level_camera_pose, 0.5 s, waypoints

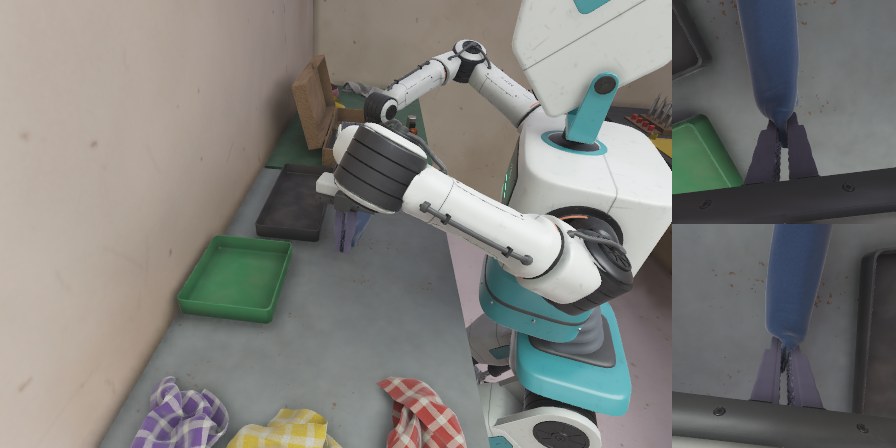R 108 545 864, -2 100 2, -94 -3 34, 8. L 39 544 670, -3 100 0, 94 2 -33, 9. Base. Camera 624, 2 58 81, 100 -4 0
R527636466498600502406497534008 L510636417497600500594502467009 B500500500

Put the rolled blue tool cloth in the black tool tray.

R519631477492600502404491527005 L505631427492600500596507473004
